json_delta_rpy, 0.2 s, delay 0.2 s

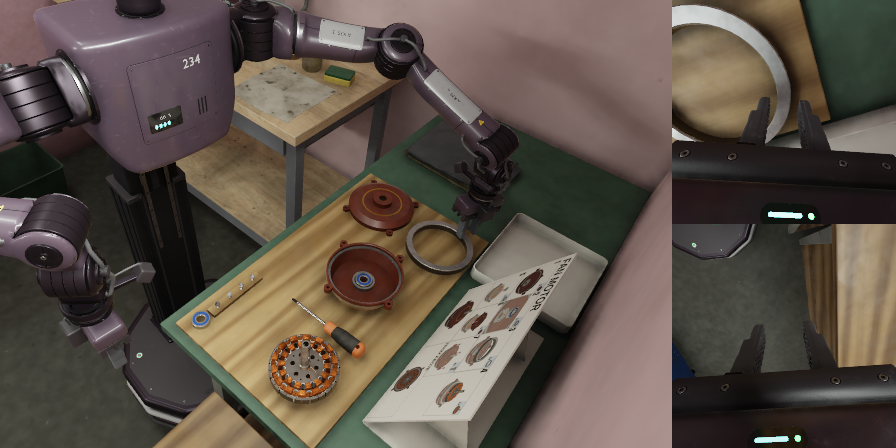R 360 -308 174, 0 0 -100, 100 0 0, 39. L 551 506 52, 0 0 -100, 34 94 0, 29. Base. Camera 865 -371 924, -45 53 -72, 70 71 8

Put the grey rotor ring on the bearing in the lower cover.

{"left": {"position": {"x": -0.4, "y": -0.2, "z": -8.9}}}
